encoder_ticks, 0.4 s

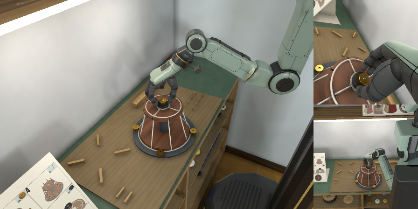R joints -21 -2 122 10 -83 -14, 483 214 203, 1 1 -100, 80 60 2, 40, tips 20 27 149, 31 86 150, 8 86 150, -13 49 80. Torso joints 841. Base. Camera 105 840 779, 42 -65 -63, -86 -51 -5
1806,2021,3432,2159,1109,1889,40,20,27,149,31,86,150,8,86,150,-13,49,80,841,0,0,2048

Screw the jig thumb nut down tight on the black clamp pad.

1806,2021,3432,2158,1109,1890,27,20,34,149,31,80,150,8,77,150,-13,49,79,841,0,0,2048
